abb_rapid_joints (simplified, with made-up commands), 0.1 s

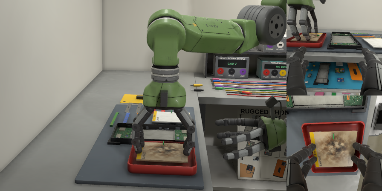R joints -41 12 36 49 140 118 1, 450 124 46, 0 0 -100, -100 0 0, 87, tips 18 -51 147, 18 51 147, -18 51 147, -18 -53 147. L joints -98 -25 14 76 64 114 -12, 303 5 27, 99 1 -17, 1 -100 0, 126, tips 18 74 147, 18 -74 147, -18 -74 146, -18 74 147. Torso joints 768. Base. Camera 428 1026 379, 7 -97 -24, -100 -8 1
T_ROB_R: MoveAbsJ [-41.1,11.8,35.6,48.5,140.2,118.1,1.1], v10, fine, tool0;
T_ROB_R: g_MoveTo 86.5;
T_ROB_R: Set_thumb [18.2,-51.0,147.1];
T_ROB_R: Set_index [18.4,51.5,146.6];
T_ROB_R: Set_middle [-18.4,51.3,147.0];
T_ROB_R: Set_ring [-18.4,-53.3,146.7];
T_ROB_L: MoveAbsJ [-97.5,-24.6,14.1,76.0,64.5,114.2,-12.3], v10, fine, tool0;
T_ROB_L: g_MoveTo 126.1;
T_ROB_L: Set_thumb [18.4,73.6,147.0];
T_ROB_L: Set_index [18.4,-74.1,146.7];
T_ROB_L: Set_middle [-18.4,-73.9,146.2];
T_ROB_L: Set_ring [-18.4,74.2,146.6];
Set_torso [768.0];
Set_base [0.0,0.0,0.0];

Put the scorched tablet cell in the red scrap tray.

T_ROB_R: MoveAbsJ [-41.1,12.9,33.2,47.8,141.9,115.0,2.4], v100, fine, tool0;
T_ROB_R: g_MoveTo 71.9;
T_ROB_R: Set_thumb [18.2,-32.1,146.0];
T_ROB_R: Set_index [18.4,21.5,143.6];
T_ROB_R: Set_middle [-18.4,20.8,144.0];
T_ROB_R: Set_ring [-18.4,-19.3,143.7];
T_ROB_L: Set_index [18.4,-73.6,146.9];
T_ROB_L: Set_middle [-18.4,-73.6,146.3];
T_ROB_L: Set_ring [-18.4,73.8,147.1];
